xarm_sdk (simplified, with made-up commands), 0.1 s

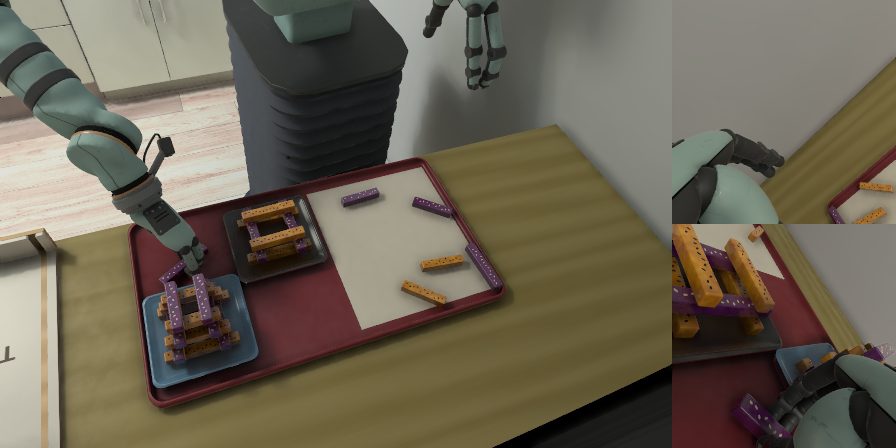R 423 -392 873, 0 0 -100, 93 37 0, 11, tips 13 28 104, 18 51 105, 4 52 105. L 490 -51 1186, 0 0 -100, -100 0 0, 81, tips 13 10 103, 18 -89 104, 3 -89 105. Camera 858 -378 1497, -53 28 -80, 42 91 5
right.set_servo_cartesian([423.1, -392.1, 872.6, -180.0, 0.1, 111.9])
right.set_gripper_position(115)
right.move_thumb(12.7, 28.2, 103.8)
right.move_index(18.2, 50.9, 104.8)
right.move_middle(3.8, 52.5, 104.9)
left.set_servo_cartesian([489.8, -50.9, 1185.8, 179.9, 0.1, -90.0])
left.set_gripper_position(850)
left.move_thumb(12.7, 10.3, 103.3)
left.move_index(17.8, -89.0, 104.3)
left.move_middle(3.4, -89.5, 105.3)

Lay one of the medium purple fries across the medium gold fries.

right.set_servo_cartesian([422.8, -387.4, 889.8, -179.9, 0.0, 114.1])
right.set_gripper_position(0)
right.move_thumb(13.6, 33.2, 102.8)
right.move_index(18.0, 47.6, 103.8)
right.move_middle(3.8, 51.2, 104.6)
left.set_servo_cartesian([489.6, -50.6, 1186.0, 180.0, 0.1, -90.0])
